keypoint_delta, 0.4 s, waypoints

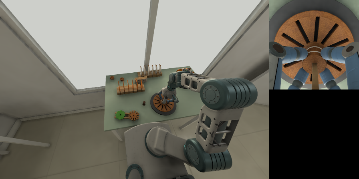R 256 662 391, -1 100 0, -86 -1 51, 38, tips 0 -29 156, 30 0 157, 0 28 157, -27 0 157. Base. Camera 725, 0 80 60, 100 0 0

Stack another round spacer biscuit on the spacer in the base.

R500500500504499498497499503t500498500i502500500m500502500r498500500 B500500500
